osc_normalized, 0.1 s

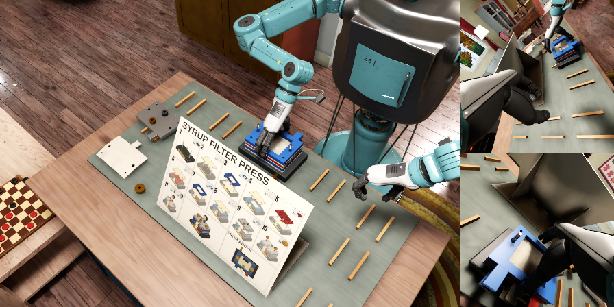R 560 -118 95, -2 -2 -100, 100 0 -2, 96, tips 15 -16 121, 21 109 122, 4 110 123. L 620 219 210, 0 0 -100, -41 91 0, 34, tips 15 -22 124, 21 -71 125, 4 -71 125. Base. Camera 1196 301 1012, -44 -42 -79, -66 75 -3

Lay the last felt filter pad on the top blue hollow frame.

[-0.006, -0.033, 0.042, -0.001, 0.002, 0.013, -1.00, 0.000, 0.000, 0.000, 0.000, 0.000, 0.000, 0.000, 0.000, 0.000, 0.000, 0.000, 0.000, 0.000, 0.000, 0.000, 0.29, 0.000, 0.000, 0.000, 0.000, 0.000, 0.000, 0.000, 0.000, 0.000, 0.000, 0.000, 0.000]
